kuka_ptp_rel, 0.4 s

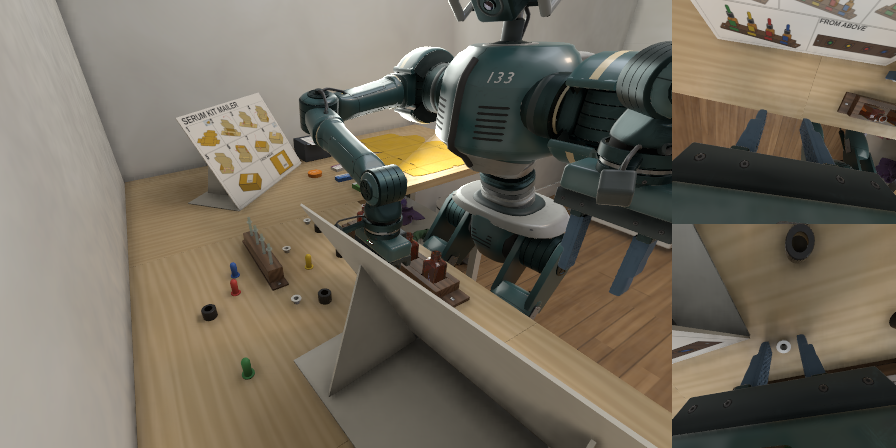R joints 86 0 -102 87 -93 78 -92, 395 81 20, 1 0 -100, -1 -100 0, 36. L joints 93 92 -74 132 102 -104 42, 292 362 193, 1 0 -100, 0 -100 0, 47. Torso joints 363. Base. Camera 708 501 454, -41 -77 -49, -87 49 -4

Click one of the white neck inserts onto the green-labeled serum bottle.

R: PTP_REL {A1 -0.38, A2 -0.13, A3 -0.30, A4 -0.34, A5 -0.30, A6 -0.33, A7 -0.12}
